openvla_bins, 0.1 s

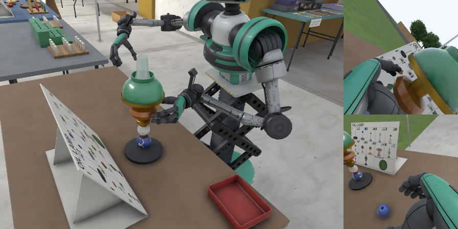R -205 -252 1122, 46 89 0, -70 36 -62, 72, tips 15 3 124, 21 90 125, 4 90 125, -12 91 122, -27 92 108. L -68 -19 821, -97 10 -24, -25 -53 81, 96, tips 15 11 123, 23 -105 124, 6 -105 125, -10 -41 63, -22 -40 56. Base. Camera 618, 5 -84 -55

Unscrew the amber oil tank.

128 128 128 128 128 128 192 128 128 128 128 128 128 128 128 128 128 128 128 128 128 128 129 130 124 126 156 146 255 128 128 128 128 128 128 128 128 128 128 128 128 128 128 128 128 128 128
